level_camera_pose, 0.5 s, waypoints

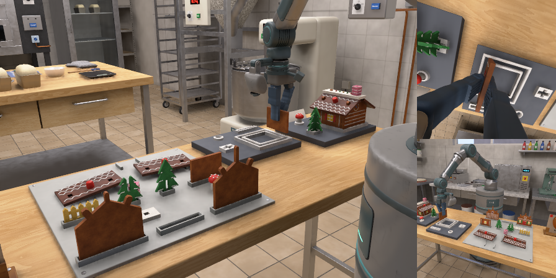R 204 320 1132, 0 100 0, -83 1 -56, 7. Base. Camera 1236, -1 33 95, 100 3 0
R551580533500600500417501444007 B500500500

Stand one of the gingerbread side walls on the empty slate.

R551579532500600501417501444004 B510486500
